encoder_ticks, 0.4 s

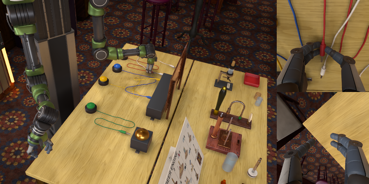R joints 14 9 99 -39 -94 -112, 502 -399 122, 0 0 -100, 0 100 0, 40, tips 0 -29 145, 12 28 147, -12 28 147. L joints 65 -6 97 -33 -69 -121, 191 596 16, 0 0 -100, -48 88 0, 9, tips 0 12 144, 12 -14 146, -12 -13 146. Torso joints 681. Base. Camera 1408 -619 1277, -56 51 -65, 63 77 7
2211,2150,3170,1609,973,776,40,0,-29,145,12,28,147,-12,28,147,2793,1985,3157,1668,1263,675,9,0,12,144,12,-14,146,-12,-13,146,681,0,0,2048

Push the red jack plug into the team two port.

2211,2150,3171,1609,974,776,40,0,-29,145,12,28,146,-12,28,146,2777,1975,3218,1672,1212,659,0,0,-19,125,12,14,133,-12,14,133,681,0,0,2048
